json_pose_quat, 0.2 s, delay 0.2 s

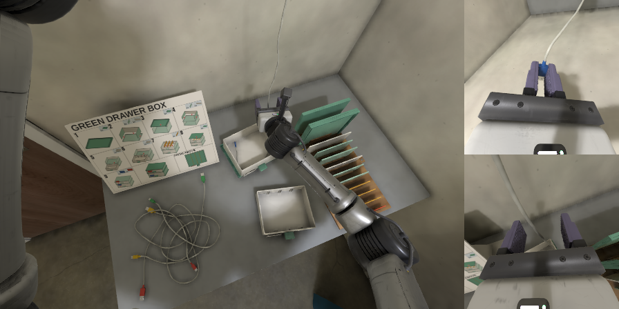R 663 31 236, 87 38 -31, 40 -92 0, 63. L 680 47 738, 42 -25 -87, -20 91 -36, 14. Base. Head 17 66. Camera 217 17 803, 39 12 -91, 29 -96 0
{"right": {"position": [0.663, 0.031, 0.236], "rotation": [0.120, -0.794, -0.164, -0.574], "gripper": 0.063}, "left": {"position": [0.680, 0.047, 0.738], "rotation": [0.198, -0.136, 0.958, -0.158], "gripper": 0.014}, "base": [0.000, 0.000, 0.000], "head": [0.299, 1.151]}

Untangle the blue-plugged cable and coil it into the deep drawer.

{"right": {"position": [0.673, 0.037, 0.244], "rotation": [0.121, -0.793, -0.165, -0.574], "gripper": 0.050}, "left": {"rotation": [0.197, -0.136, 0.958, -0.158], "gripper": 0.000}}
